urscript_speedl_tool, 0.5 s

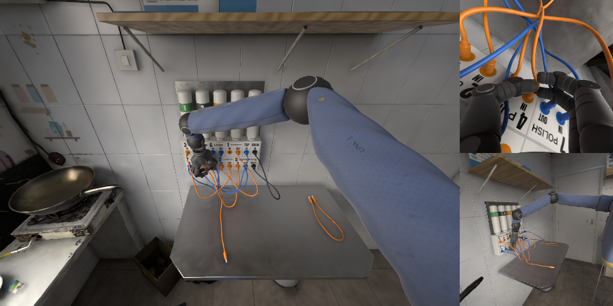R -132 577 765, 7 93 37, -83 26 -49, 0, tips 0 -9 155, 15 9 157, -15 11 159. Base. Head 7 31. Camera 774, 0 51 86, 100 0 0

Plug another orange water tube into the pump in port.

speedl(in_tool([0.002, 0.015, 0.004, 0.00, 0.00, 0.00]), a=5)
rq_move(255)
set_thumb([0.000, 0.000, 0.000])
set_index([0.000, 0.000, 0.000])
set_middle([0.000, -0.003, -0.001])
set_base([0.000, 0.000, 0.000])
set_head([0.00, 0.00])
